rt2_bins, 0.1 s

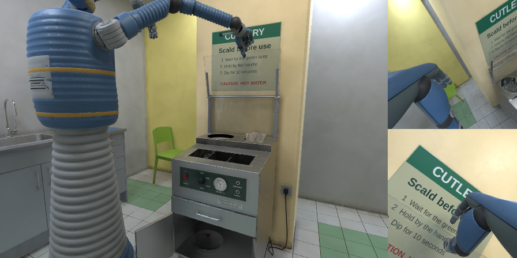R 912 -745 1489, 64 -6 -77, 77 0 64, 32, tips 27 34 198, 33 116 200, 7 70 120, -19 65 106. L 599 -45 1645, 0 0 -100, -100 0 0, 154, tips 26 17 196, 37 -167 198, 7 -168 200, -22 -169 194. Camera -804 -1235 1147, 87 48 -15, 48 -88 0

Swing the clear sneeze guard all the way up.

0 124 128 129 128 128 128 221 128 127 128 128 128 128 128 128 128 128 128 128 129 128 128 128 128 128 0 128 128 128 128 128 128 128 128 128 128 128 128
